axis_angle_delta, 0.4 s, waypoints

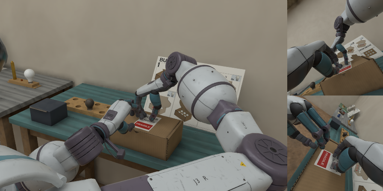R 806 -34 111, 2 0 -100, 4 100 0, 20, tips 20 39 152, 30 79 154, 6 81 154. L 708 -27 136, 83 4 -56, -56 -8 -83, 22, tips 21 -37 153, 33 -79 155, 9 -80 154. Base. Camera 22 -446 561, 81 45 -38, 49 -87 3

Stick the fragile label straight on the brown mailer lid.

right position: -1.8 -0.2 -0.9; rotation: -0.41 0.88 0.24 0.3; gripper: 2.6; thumb: 0.1 -0.5 0.1; index: 0.0 0.2 0.1; middle: 0.0 0.2 0.1
left position: -1.2 7.7 2.5; rotation: 0.22 0.40 -0.89 10.1; gripper: 5.0; thumb: 0.0 1.4 0.0; index: 0.0 -1.4 0.0; middle: 0.0 -1.3 0.0
base: 0.1 0.0 0.0
